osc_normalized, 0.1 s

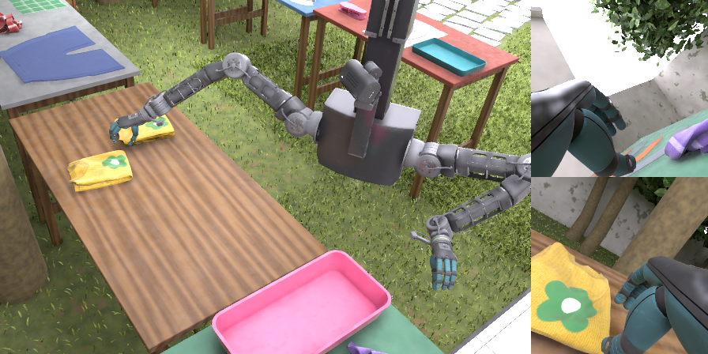R 272 -924 83, 24 -27 -93, 61 -71 36, 48, tips 15 15 125, 21 78 126, 4 78 125, -12 80 122. L 503 382 157, 80 19 -56, -54 -14 -83, 36, tips 15 -21 125, 21 -72 125, 4 -72 125, -12 -72 122. Base. Camera 1626 243 1335, -72 -28 -63, -41 91 6

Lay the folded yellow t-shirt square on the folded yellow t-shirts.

[0.009, -0.008, -0.029, 0.008, 0.015, 0.029, 0.06, 0.000, 0.011, 0.000, 0.000, -0.010, 0.000, 0.000, 0.000, 0.000, 0.000, 0.000, 0.000, 0.000, 0.000, 0.000, 0.000, 0.000, 0.000, 0.25, 0.000, 0.000, 0.000, 0.000, 0.000, 0.000, 0.000, 0.000, 0.000, 0.000, 0.000, 0.000, 0.000, 0.000, 0.000]
